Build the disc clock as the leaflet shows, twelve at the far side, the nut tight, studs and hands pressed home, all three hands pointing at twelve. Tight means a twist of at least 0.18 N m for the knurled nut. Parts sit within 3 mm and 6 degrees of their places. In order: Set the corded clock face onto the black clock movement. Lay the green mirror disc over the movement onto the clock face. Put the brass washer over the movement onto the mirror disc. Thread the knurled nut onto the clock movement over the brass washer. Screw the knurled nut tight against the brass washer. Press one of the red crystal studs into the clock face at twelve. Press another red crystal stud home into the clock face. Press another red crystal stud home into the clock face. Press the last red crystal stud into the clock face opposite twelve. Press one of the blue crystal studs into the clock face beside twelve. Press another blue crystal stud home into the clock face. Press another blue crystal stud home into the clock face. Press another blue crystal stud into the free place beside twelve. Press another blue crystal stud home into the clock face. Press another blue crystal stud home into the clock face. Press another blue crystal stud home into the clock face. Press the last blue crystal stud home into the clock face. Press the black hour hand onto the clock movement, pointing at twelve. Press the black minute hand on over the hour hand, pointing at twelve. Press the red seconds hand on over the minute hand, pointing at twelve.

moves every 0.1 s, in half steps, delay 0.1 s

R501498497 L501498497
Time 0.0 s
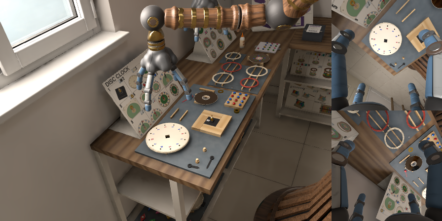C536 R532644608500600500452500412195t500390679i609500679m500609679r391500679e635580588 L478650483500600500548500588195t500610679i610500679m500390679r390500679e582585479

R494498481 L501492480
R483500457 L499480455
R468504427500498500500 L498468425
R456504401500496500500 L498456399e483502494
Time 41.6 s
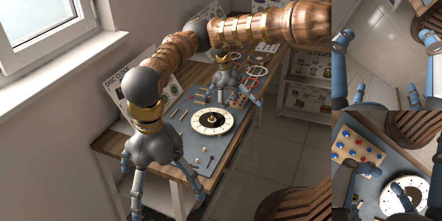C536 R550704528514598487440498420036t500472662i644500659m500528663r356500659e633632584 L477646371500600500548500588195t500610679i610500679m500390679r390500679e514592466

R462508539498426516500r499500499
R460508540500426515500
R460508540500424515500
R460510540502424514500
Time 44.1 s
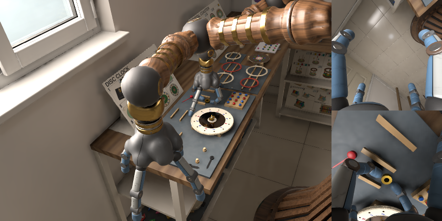C536 R526716551500600500578500437028t500477663i644500659m500524663r354500657e615610594 L477646371500600500548500588195t500610679i610500679m500390679r390500679e514592466

Rt500503500m500495500
Rt500501499i501500499m500498498r501500501
Rt500503498i499500501m500496497r505500504
Rt500505496i495500504m500493494r507500506
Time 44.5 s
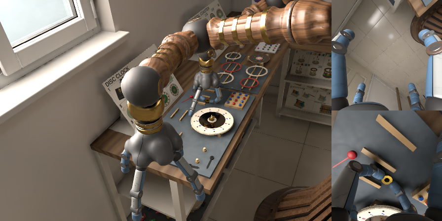C536 R526715551500600500578500437023t500480663i644500659m500522663r354500658e615610594 L477646371500600500548500588195t500610679i610500679m500390679r390500679e514592466

Ri491500507r508500506
Rt500505497i491500507m500493496r508500506
Ri492500506r508500506
Ri492500506r508500506
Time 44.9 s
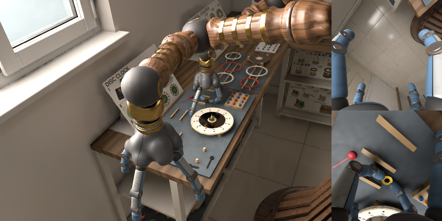C536 R526716551500600500578500437021t500481662i638500664m500521662r362500664e615610594 L477646371500600500548500588195t500610679i610500679m500390679r390500679e514592466

Ri492500506r508500505
Ri492500506r508500505
R502492499i493500505r508500505
R502480499
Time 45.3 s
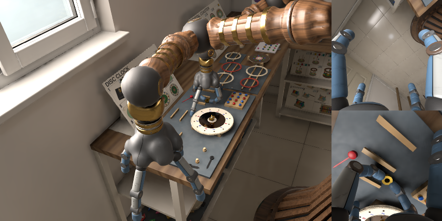C536 R526715551500600500578500437021t500481662i635500667m500522662r366500666e615610594 L477646371500600500548500588195t500610679i610500679m500390679r390500679e514592466

R501458497r508500505
R501436487500494500500r508500505
R501438448500466500500r509500505e470462506
R500454403500436500500r509500504e443464493
